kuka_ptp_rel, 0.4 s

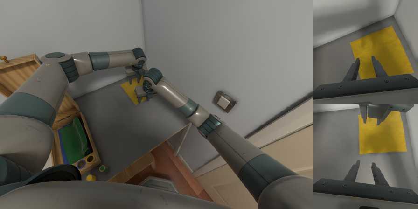R joints 49 -4 -57 91 36 -96 35, 593 181 97, 24 30 -92, 56 -82 -12, 47. L joints 80 32 -94 82 -120 85 -94, 749 288 99, 25 30 -92, 56 -82 -12, 47. Torso joints 905. Base. Head 10 52. Camera 131 15 675, 60 11 -79, 17 -98 0

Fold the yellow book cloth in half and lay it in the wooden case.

R: PTP_REL {A1 2.89, A2 -0.99, A3 -0.30, A4 -9.60, A5 0.94, A6 5.51, A7 -8.06}
R: GRIP(52.6)
L: PTP_REL {A1 -1.03, A2 -3.30, A3 0.72, A4 -10.45, A5 -0.08, A6 -4.09, A7 -2.33}
L: GRIP(52.5)
